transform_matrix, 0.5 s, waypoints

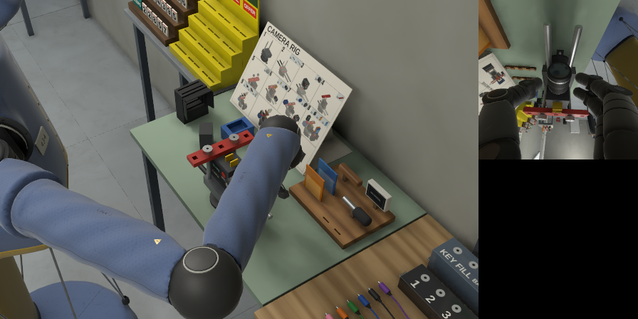R 647 -112 162, -19 50 -84, -93 -36 0, 59, tips 0 -41 177, 15 41 178, -15 41 178. Base. Camera 406 -1204 1342, 14 70 -70, 98 -20 -1
matrix: 0.307 -0.932 -0.194 0.647 -0.784 -0.363 0.503 -0.112 -0.539 -0.002 -0.842 0.162; gripper: 0.059; thumb: 0.000 -0.041 0.177; index: 0.015 0.041 0.178; middle: -0.015 0.041 0.178
base: 0.000 0.000 0.000

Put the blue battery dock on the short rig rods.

matrix: 0.306 -0.931 -0.197 0.649 -0.785 -0.364 0.502 -0.118 -0.539 0.001 -0.842 0.180; gripper: 0.067; thumb: 0.000 -0.045 0.177; index: 0.015 0.045 0.178; middle: -0.015 0.044 0.178
base: 0.000 0.000 0.001
